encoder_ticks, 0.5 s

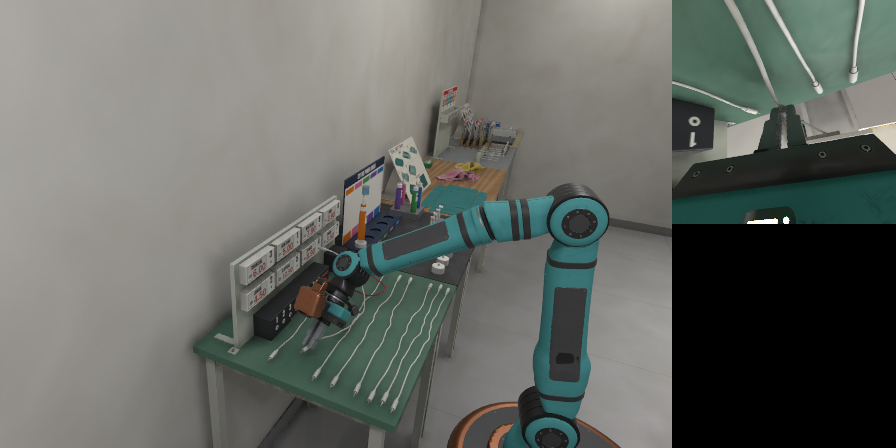R joints 3 3 117 52 50 -94, 708 102 52, 34 59 -73, -86 51 0, 9. Base. Camera 470 1011 795, 18 -90 -39, -97 -22 5
2082,2077,3384,2639,2622,982,9,0,0,2048

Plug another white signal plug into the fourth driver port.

2087,2013,3383,2428,2534,1353,0,0,0,2048
